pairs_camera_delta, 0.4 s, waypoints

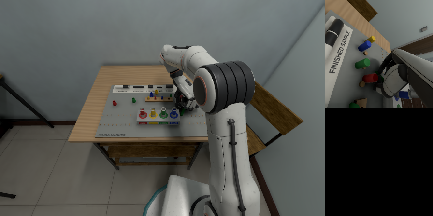R 119 10 771, -16 82 54, 89 36 -29, 0, tips 24 51 154, 26 82 156, 9 62 97, -14 57 87, -30 57 78. Camera 1435, 0 -63 -78

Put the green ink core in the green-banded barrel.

position x=-1 y=-2 z=-3 thumb thumb_x=+1 thumb_y=+5 thumb_z=-2 index index_x=+1 index_y=-5 index_z=-2 middle middle_x=+0 middle_y=+1 middle_z=-7 ring ring_x=+0 ring_y=+1 ring_z=-5 little little_x=-1 little_y=+2 little_z=-5
